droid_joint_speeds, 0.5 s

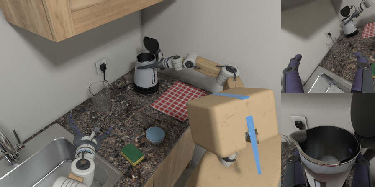R joints 104 61 -92 76 -30 -13 -172, 680 -481 184, 94 0 -34, 1 -100 1, 120, tips 0 -69 148, 0 67 147. L joints 73 44 -32 123 -59 -20 164, 501 114 258, 69 -70 -17, -68 -55 -49, 126, tips 0 81 142, 0 -81 143. Torso joints 423. Camera 13 416 829, 49 -61 -62, -79 -61 -1

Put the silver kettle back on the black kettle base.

[-0.08, 0.03, -0.02, 0.05, 0.11, -0.03, -0.02, 0.17, 0.000, 0.000, 0.000, 0.000, 0.000, 0.000, 0.00, 0.00, 0.00, 0.00, 0.00, 0.00, 0.00, 0.00, 0.000, 0.000, 0.000, 0.000, 0.000, 0.000, 0.000]
